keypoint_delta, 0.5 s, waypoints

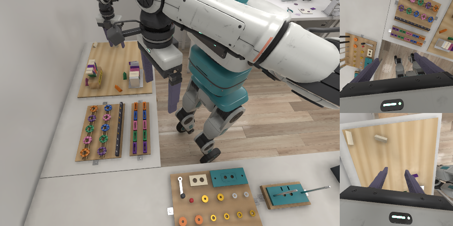R -305 580 889, 2 100 4, 99 -1 -16, 62. L -22 364 322, 0 100 0, -52 0 85, 128. Base. Camera 1532, 2 83 56, 100 -2 0

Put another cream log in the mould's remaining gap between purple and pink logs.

R423553570526481591521482570 L500500500500500500500500500 B500500500
